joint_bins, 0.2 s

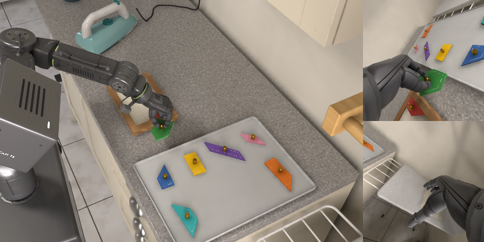R joints -4 112 16 121 91 -58 42, 460 -333 1185, 0 0 -100, 100 0 0, 81, tips 13 -10 103, 18 89 104, 3 90 105, -11 90 102, -24 88 86. L joints 102 92 -116 127 70 -43 20, 424 322 996, 1 -1 -100, -92 38 -1, 3, tips 12 -27 105, 13 -47 106, 5 -37 56, -8 -34 50, -18 -34 45. Torso joints 780. Base. Camera 159 -494 1937, 25 63 -73, 93 -37 0

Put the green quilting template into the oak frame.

128 129 129 127 129 128 127 255 128 128 128 128 128 128 128 128 128 128 128 128 128 128 128 140 148 122 112 160 123 74 1 128 128 128 128 128 128 128 128 128 128 128 128 128 128 128 126 128 128 128
